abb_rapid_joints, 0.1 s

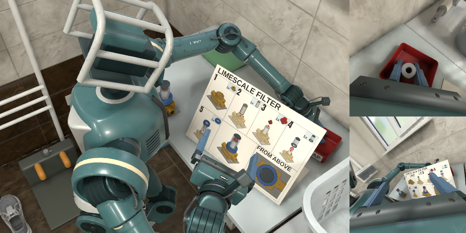R joints 45 35 15 130 -67 84 17, 324 -160 448, 21 97 -12, 91 -24 -33, 110. L joints 90 33 -120 66 -100 19 30, 700 223 48, 67 -23 -70, -32 -95 1, 29. Torso joints 428. Base. Camera 251 -665 1134, -7 65 -76, 99 11 0
T_ROB_R: MoveAbsJ [44.6,35.2,15.2,129.9,-66.7,84.2,17.4], vmax, fine, tool0;
T_ROB_R: g_MoveTo 110.0;
T_ROB_L: MoveAbsJ [89.5,33.4,-120.5,65.9,-99.9,18.5,29.8], vmax, fine, tool0;
T_ROB_L: g_MoveTo 28.8;
Set_torso [428.3];
Set_base [0.0,0.0,0.0];

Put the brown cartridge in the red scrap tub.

T_ROB_L: MoveAbsJ [89.5,33.4,-120.5,65.9,-99.8,18.5,29.7], vmax, fine, tool0;
T_ROB_L: g_MoveTo 49.8;
Set_base [-0.1,-0.1,0.0];
